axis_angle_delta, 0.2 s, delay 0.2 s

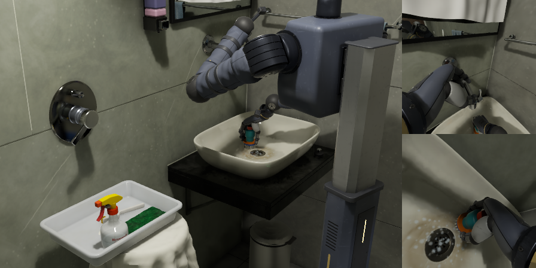R 593 -198 774, 0 0 -100, 96 28 0, 50, tips 14 14 124, 21 79 125, 4 79 125, -13 73 122, -27 75 109. L 573 -138 1213, 22 -64 -74, -97 -3 -26, 20, tips 15 -23 124, 16 -72 126, 6 -43 74, -10 -40 66, -22 -39 59. Base. Camera -911 1148 1622, 75 -54 -38, -58 -81 0

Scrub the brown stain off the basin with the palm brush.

right position: -2.0 6.1 -0.2; rotation: 0.28 -0.82 -0.50 0.1; gripper: 3.6; thumb: 0.2 2.5 -0.4; index: 0.0 -1.4 -0.2; middle: 0.1 -0.9 -0.2; little: 0.0 0.0 0.0
left position: 0.0 0.0 0.0; gripper: 1.9; thumb: 0.0 0.0 0.0; index: 0.0 0.0 0.0; middle: 0.0 0.0 0.0; ring: 0.0 0.0 0.0; little: 0.1 0.0 0.0
base: 0.0 0.0 0.0
